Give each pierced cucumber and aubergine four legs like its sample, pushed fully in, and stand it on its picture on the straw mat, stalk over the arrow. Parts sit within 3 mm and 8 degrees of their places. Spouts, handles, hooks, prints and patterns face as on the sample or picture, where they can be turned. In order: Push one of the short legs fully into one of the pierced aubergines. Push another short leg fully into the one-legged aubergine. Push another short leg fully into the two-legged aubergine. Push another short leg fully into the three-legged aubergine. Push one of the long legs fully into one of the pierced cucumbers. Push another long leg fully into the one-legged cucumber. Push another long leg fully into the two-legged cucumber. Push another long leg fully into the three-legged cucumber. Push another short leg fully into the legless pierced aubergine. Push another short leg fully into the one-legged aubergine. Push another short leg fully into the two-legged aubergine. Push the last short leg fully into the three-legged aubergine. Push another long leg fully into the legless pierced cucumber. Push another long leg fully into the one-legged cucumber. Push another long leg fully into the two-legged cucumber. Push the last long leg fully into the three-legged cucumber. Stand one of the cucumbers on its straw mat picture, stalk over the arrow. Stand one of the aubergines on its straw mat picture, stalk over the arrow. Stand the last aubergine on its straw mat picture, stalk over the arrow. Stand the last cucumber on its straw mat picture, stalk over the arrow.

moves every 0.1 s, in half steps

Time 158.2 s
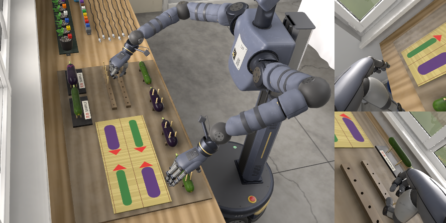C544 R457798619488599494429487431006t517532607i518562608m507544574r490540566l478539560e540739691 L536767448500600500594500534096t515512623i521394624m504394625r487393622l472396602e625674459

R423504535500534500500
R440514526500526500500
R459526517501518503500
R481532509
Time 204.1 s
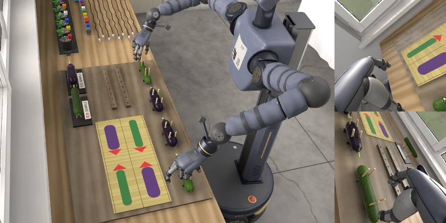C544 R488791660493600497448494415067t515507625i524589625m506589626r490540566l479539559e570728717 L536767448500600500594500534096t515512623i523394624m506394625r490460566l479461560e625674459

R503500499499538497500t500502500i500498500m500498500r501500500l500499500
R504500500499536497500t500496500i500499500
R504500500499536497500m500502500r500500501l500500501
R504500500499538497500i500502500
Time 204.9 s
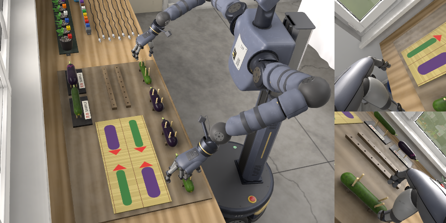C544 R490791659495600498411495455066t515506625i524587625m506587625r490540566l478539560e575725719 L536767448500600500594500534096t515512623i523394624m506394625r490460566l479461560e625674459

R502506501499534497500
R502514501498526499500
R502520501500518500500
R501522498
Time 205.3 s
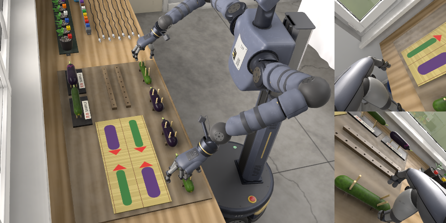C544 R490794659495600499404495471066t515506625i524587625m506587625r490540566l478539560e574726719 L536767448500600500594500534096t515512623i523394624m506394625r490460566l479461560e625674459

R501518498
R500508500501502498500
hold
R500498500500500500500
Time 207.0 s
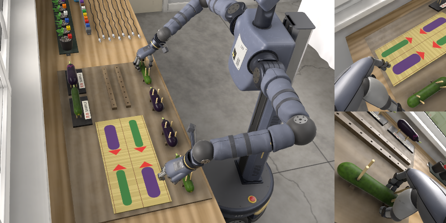C544 R490811659497600501404497472041t515515625i523572626m506572625r490540566l478539560e570733716 L531775456520591535595474514096t515512623i523394624m506394625r490460566l479461560e622705448

Rt500506500i500495500m500495500 L491518509522508490500e485670500
Rt500506500i500499500m500501500 L495514506515506491500e481640509
Rt500506500m500501500 L495508506510504493500
Rt500506500 L498502505
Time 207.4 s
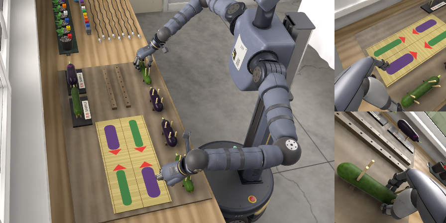C544 R490811659497600501404497472034t515522625i524571626m506571626r490540566l478539560e570733716 L530778458527585546594467505096t515512623i523394624m506394625r490460566l479461560e618731449

Rt500505499i500496499m500497499
Rt501514496i499490497m500491497r500500498l501500498
Rt502522493i498485496m500487495r500500497
Rt502525492i498484496m500487495l501500497 L499500502t500496501i500507501m500504500
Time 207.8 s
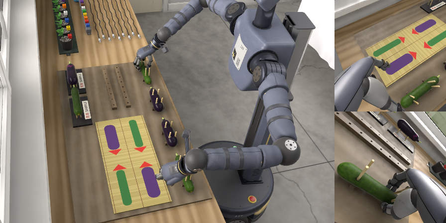C544 R490811659497600501404497472029t515524624i523568625m507569625r490540564l479539558e570733716 L530778458528585546594466505096t515512623i523395624m506394625r490460566l479461560e618732449

R500490500m499488496r500500497 L498498510501502498500t500488501i500515501m500512500
R500478500r500500497l501500497 L492496523502502496500i501514501m500512500
R501462498r500500497 L484494541501500494500t500487500i501510500m500512500
R500448496r500500497l500500498 L477492555500502489500t500495500m500505500
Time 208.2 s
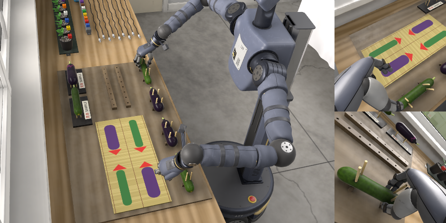C544 R490807659497600501404497472028t515525624i523568625m506568624r490540561l479539555e571731717 L528777463530583546593464505076t515499624i524410626m506407625r490460566l479461560e615734450

R500446489499498508500i499487496r500501497l500500498 L475490565500502489500t500494500m500505500
R504452477497496516500 L472490571502502490500t500495500m500502500
R509464467495496522500r500501498l500501498 L472492571503502488500t500487500i499505500m500505500r500500498l500500498
R509470456493494530500 L472490571501502487500t500496500i500502500m500502500r501500500l500500499
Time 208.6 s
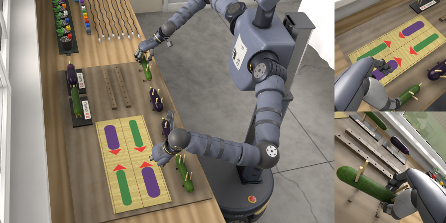C544 R491796653483599499406484470028t515525624i524568625m506568625r490541558l479540553e574728718 L522774480539579546589455502060t515488624i524415626m506413625r490460565l479461559e604742453

R511476450491492533500 L472490571501502487500t500503500i500499500r500500501l500500501
R512478448491492533500r499501499l500501499 L470490572503502488500r500500501l500500501
R512478448491492533500 L472490573503502488500
R510478449491492535500 L472490571501502487500
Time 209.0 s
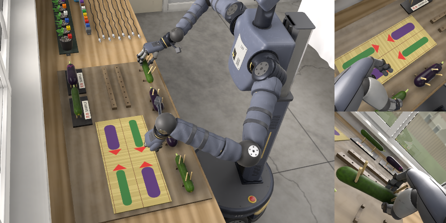C544 R492792643462592492414462466028t515525624i524568625m506568625r490542557l478541552e576731718 L516772493546575547585447500066t515493624i524413626m506413625r490460566l479461560e591747458

R510478449492492536500r500501499l500501499 L472492571501502487500
R510478449492492536500 L472490571501502487500
R510478448491490535500e497536488 L472490571501502487500
R510480449491490535500e493538486 L472490571503502488500e443494534
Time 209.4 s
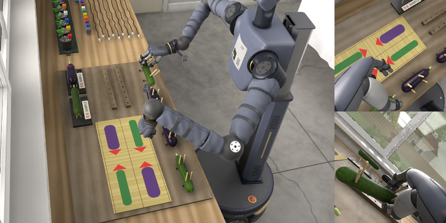C544 R494787632440579484429439465028t514524624i524568625m506568625r490542556l478542551e576739716 L510770509554570547579439499066t515494624i524413626m506413625r490460566l479461560e577750466

R510480449492492536500 L472492571502502490500e446484528
R510480449492492536500 L472490571502502490500e445486534
R510480449492492536500 L472490571501502487500e443482538
R508480449492492536500 L472490571501502487500e445478539
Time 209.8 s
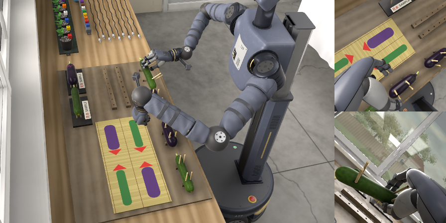C544 R495781619421556474453419465028t514524624i524567625m506568625r490542556l478542551e575749712 L504768526562563546573431496066t515494624i524413626m506413625r490460566l479461560e564746473

R508480449493492534500 L472490571503502488500
R508480449491492533500 L472492571503502488500e450482548
R508482449491492535500 L472492571501502487500e453474547
R508482449492492536500 L472490571500500489500e452478553
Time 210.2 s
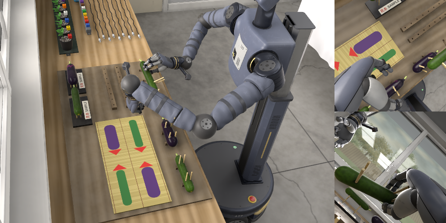C544 R497776608411532467478408469028t514524624i524567625m506568625r490542556l478542551e573760705 L498765542568556546566425494066t515494624i524413626m506413625r490460566l479461560e553741483

R508482449492490536500t505525492r500501500 L472490571500500489500e455486561
R505480450492490536500 L472492571501502487500e456484568
R505480450493492534500 L472490571503502488500
R507482450491492533500 L474490572502502490500
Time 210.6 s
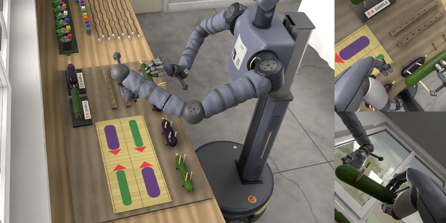C544 R498771596409507460505404473028t515524624i524567625m506568625r490543556l478542551e568768696 L492763557574549546559419492066t515494624i524413626m506413625r490460566l479461560e543738498

R506482452491492533500 L476492568502502490500
R505484456493492530500 L476492562500502489500e472460566
R502488466495494522500 L481494546
R502492477496496514500 L487494529502500496500
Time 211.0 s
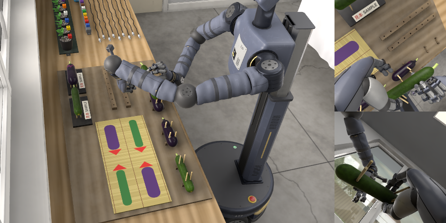C544 R499768588411487456525405479028t515524624i524567625m506568625r490543556l478542551e563773686 L487762569578544545553416491066t515494624i524413626m506413625r490460566l479461560e537731512

R503494488 L496498514
R502496496499500502500
hold
hold
R500500500500500500500
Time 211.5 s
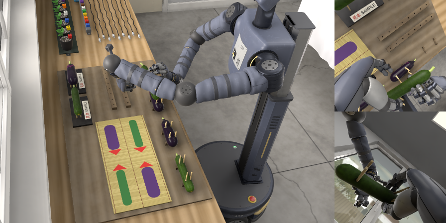C544 R499767587412485455527406479028t515524624i524567625m506568625r490543556l478542551e562773685 L487761570578543546553416490066t515494624i524413626m506413625r490460566l479461560e536730515

hold
L504502502t500494500i500504500m500505500
L511506505500496500500
L522514510503494499500i500504500m500505500e510518469
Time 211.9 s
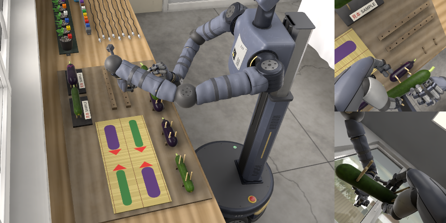C544 R499767587412485455527406479028t515524624i524567625m506568625r490543556l478542551e562773685 L488762571577543547553416491059t515490624i524416626m506417625r490460566l479461560e537732513

L535524516506492496500t500496500i500505500m501505500e517526457
L540530518506490496500t500496500i500505500m501505500
L541528521504490495500t500496500i500505500m500505500
Ri498487496m500490497 L535520520503492497500t500496500i500505500m500505500
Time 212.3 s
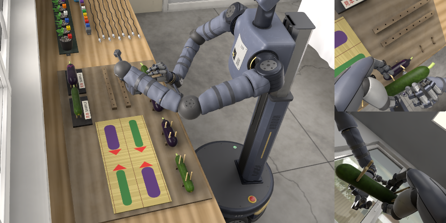C544 R499767587412485455527406479028t515524624i524567625m506568625r490543556l478542551e562773685 L497768576575539554551414491047t515485624i524422626m506423625r490460566l479461560e541739505

L524514515t500496500i500505500m500505500
L516508509t500496500i500505500m500505500
L508504506t500496500i500506500m500505500
Lt500496500i500506500m500505500
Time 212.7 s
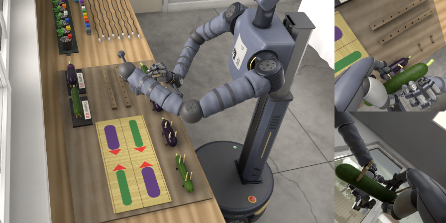C544 R499767587412485455527406479028t515524624i524567625m506568625r490543556l478542551e562773685 L499770577574539555551414491038t515481624i524428626m506429625r490460566l479461560e542742503

Lt500496500i500506500m500505500
Lt500496500i500506500m500505500
Lt500496500i500506500m500501500
Lt500496499i499502499m500502499
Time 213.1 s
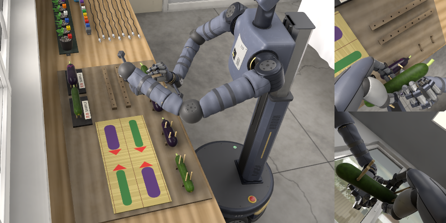C544 R499767587412485455527406479028t515525624i524568625m506568625r490543556l478542551e562773685 L499770577574539555551414491030t515478625i524433626m506432626r490460566l479461560e542742503

Lt500490498i499504498m500505498r500499498l500500498
Lt501483496i499508497m499508497r500500497l501500497
Lt501483496m499508497r500500497
Lt501483496i499510498m499509497r500500497l501499497
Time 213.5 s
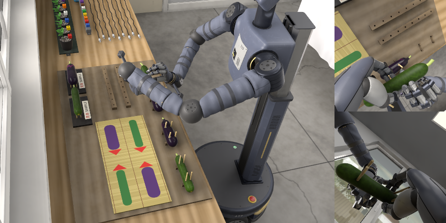C544 R499767587412485455527406479028t515525624i524568625m506568625r490543556l478542551e562773685 L499770577574539555551414491028t515476624i524433625m506433625r490460563l479461557e542742503

Lm500509497r500500497
Lr500500497l501499498
Lr500500497l500500498
hold
R502500501t502513497i499493498m500495498 Lr500499497l500500498
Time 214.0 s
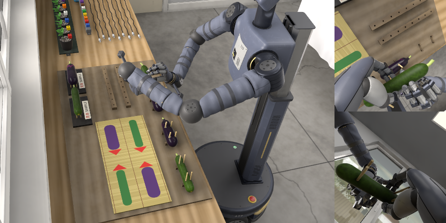C544 R499767587412485455527406479028t515525624i524568625m506568625r490543556l478542551e562773685 L499770577574539555551414491028t515476624i524434626m506434625r490460559l479460553e542742503

Rt501500500i500499500m500499500
R502500501t500499500i500501500m500501500
Rt500498500i500503500m500503500 Lr499499499l500499499
R505500504t500497500i500504500m500504500
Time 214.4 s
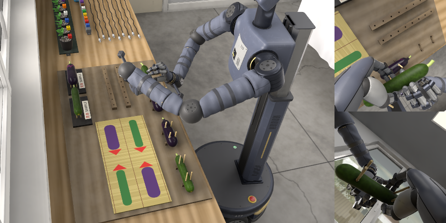C544 R499767587412485455527406479033t515522624i524570625m507570625r490543556l478542551e562773685 L499770577574539555551414491028t515476624i524434626m506433625r490459557l479460552e542742503

R514502508t500493500i500508500m500508500r500499502l500499501
R529504513t500485500i500515500m500515500r500500504l501497503 Lt502483496r500499499l500499499
R546508521t500480500i500521500m500521500r500499504l500499504
R556510527r500497504l501499503 L501500498
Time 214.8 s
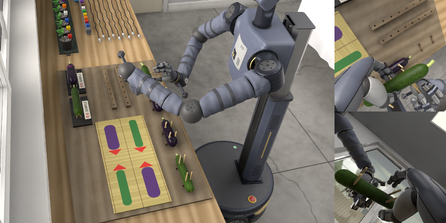C544 R505769590412485455526406479062t515508625i524585626m507586626r490543559l478540553e566773689 L499770577574539555551414491028t515476624i524434626m506433625r490458556l478458551e542742503

R559510529501502498500r500497504l501500506 L500500496499500502500
R550512525501502492500r500499504 L498500484498500505500
R534512517503504484500r500501503 L494500464493498510500
R516512509504506476500r500500502l500500501 L491502443490498517500
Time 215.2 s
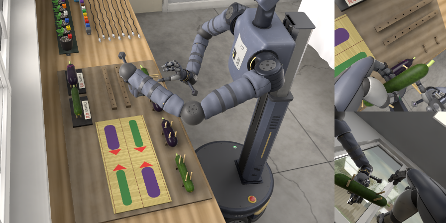C544 R515772596410494458517404477080t515499624i524594625m507594625r490541565l479540559e573771695 L498771572571545554556417495028t515476624i524434626m506433625r490458556l478458551e543741500

R503512503505506469500r500500502 L489504427487498523500
R496512500507506466500 L488506420484498526500
R496514500507508466500 L488506420483498528500e527484440
R495514502507508466500 L488504420483498528500e532484440
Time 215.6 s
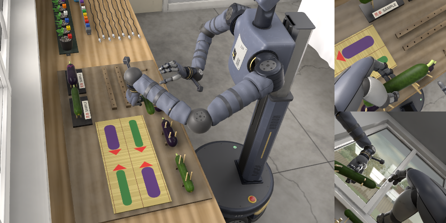C544 R515776596409519463492404472080t515499624i524594625m507594625r490540566l479539559e577770698 L495773555560564548571430505028t515476624i524434626m506433625r490458556l478458551e549739488

R495512502508508464500 L487504417484496526500e534486443
R493510501507508466500 L487506417484496526500
R494514499507508466500 L489508418483498528500
R494514499508508464500e493498497 L489506418483498528500
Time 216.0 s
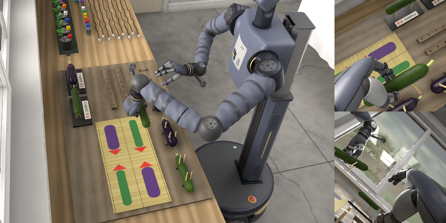C544 R513779597414541469469410468080t515499624i524594625m507594625r490540566l479539559e578771698 L492775539546578542582444513028t515476624i524434626m506433625r490458556l478458551e557737476

R493514501508508464500e486496496 L489506418484498526500
R490514502507508466500e483498494 L488506420484498526500
R491514500507508466500 L490508421484498526500
R493514501508508464500 L491508419483496528500
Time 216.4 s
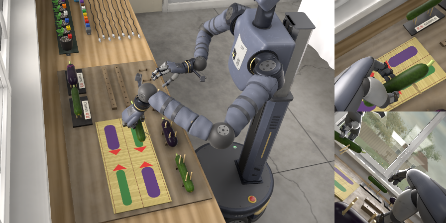C544 R512784597429566477442426466080t515499624i524594625m507594625r490540566l479539559e575770697 L489777518527591531592466521028t515477624i524434626m506433625r490458556l478458551e566735467

R491514500508508464500 L489508418483496528500
R491514500508508464500 L488508420486498527500
R491516500508508464500 L490508421484498526500
R491516500507508466500 L489508418483496528500t503482495r500499500
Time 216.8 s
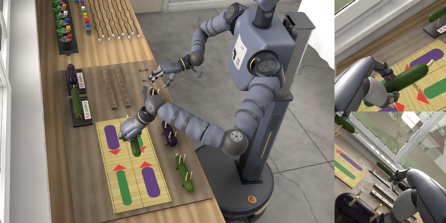C544 R510787597448584485423446467080t515499624i524594625m507594625r490540566l479539559e568770693 L486779500507598519596488526028t515477624i524434626m506433625r490458556l478458551e577735460

R490516502507508466500e461492480 L488508420483498528500
R490516502508508464500 L490510421483498528500
R488516501508508464500 L490510421484496526500
R491516500507508466500 L490510421486496527500
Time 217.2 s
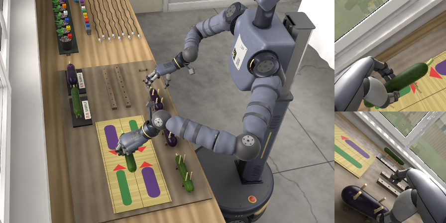C544 R509791598468594492411467469080t515499624i524594625m507594625r490540566l479539559e560769688 L483782484489599509596508528028t516477624i524434626m506433625r490457556l478458551e586735455

R491516500506508468500 L490512421486498527500e538494484
R493514501504506471500 L493520433486498522500
R496508500503504479500 L494528451488498517500
R497504501502502490500 L495538472493498510500
